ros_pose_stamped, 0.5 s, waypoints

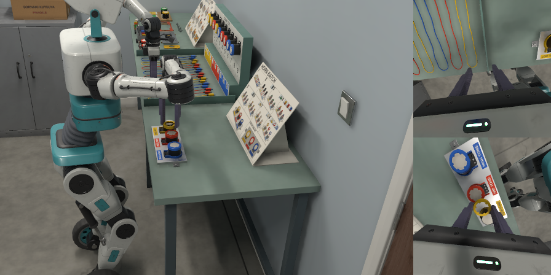R 320 -153 81, 0 -1 -100, -75 66 -1, 53. L 330 195 131, 0 0 -100, -13 -99 0, 60. Base. Camera -80 -1683 937, 30 81 -50, 95 -32 5
right_pose: {position: {x: 0.3200, y: -0.1531, z: 0.0805}, orientation: {x: 0.414, y: -0.910, z: 0.005, w: 0.003}}
right_gripper: {position: 0.0527}
left_pose: {position: {x: 0.3304, y: 0.1946, z: 0.1312}, orientation: {x: -0.998, y: 0.065, z: 0.002, w: 0.001}}
left_gripper: {position: 0.0602}
base: {forward: 0.0000, left: 0.0000, turn_left: 0.000}

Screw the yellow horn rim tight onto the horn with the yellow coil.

right_pose: {position: {x: 0.3295, y: -0.0999, z: 0.0769}, orientation: {x: 0.544, y: -0.839, z: 0.001, w: 0.002}}
right_gripper: {position: 0.0429}
left_pose: {position: {x: 0.3302, y: 0.1944, z: 0.1313}, orientation: {x: -0.998, y: 0.065, z: 0.002, w: 0.001}}
